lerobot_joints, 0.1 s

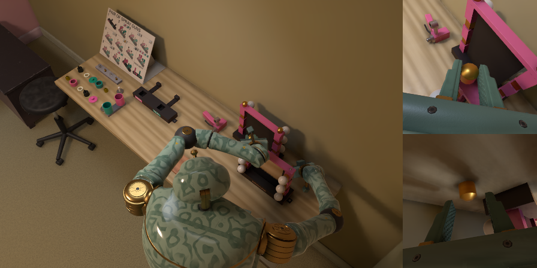R joints 57 38 -74 62 92 -33 -16, 627 -244 35, 53 40 -75, -60 80 0, 44. L joints 90 -3 -98 85 79 -128 -26, 558 -27 276, 77 31 -56, 37 -93 0, 24. Torso joints 368. Base. Camera -410 -199 1641, 54 23 -81, 34 -94 -3
{"right_j1.pos": 56.6, "right_j2.pos": 37.9, "right_j3.pos": -74.0, "right_j4.pos": 62.2, "right_j5.pos": 92.3, "right_j6.pos": -32.9, "right_j7.pos": -16.1, "right_grip.pos": 40, "left_j1.pos": 90.2, "left_j2.pos": -3.5, "left_j3.pos": -97.7, "left_j4.pos": 84.5, "left_j5.pos": 78.7, "left_j6.pos": -127.9, "left_j7.pos": -26.1, "left_grip.pos": 22, "t1.pos": 367.9, "forward.pos": 0.0, "left.pos": 0.0, "turn_left.pos": 0.0}

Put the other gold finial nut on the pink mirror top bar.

{"right_j1.pos": 55.6, "right_j2.pos": 35.8, "right_j3.pos": -73.1, "right_j4.pos": 58.7, "right_j5.pos": 93.9, "right_j6.pos": -32.1, "right_j7.pos": -19.9, "right_grip.pos": 40, "left_j1.pos": 89.5, "left_j2.pos": -3.5, "left_j3.pos": -98.2, "left_j4.pos": 84.4, "left_j5.pos": 77.8, "left_j6.pos": -127.3, "left_j7.pos": -25.9, "left_grip.pos": 0, "t1.pos": 367.9, "forward.pos": 0.0, "left.pos": 0.0, "turn_left.pos": 0.0}
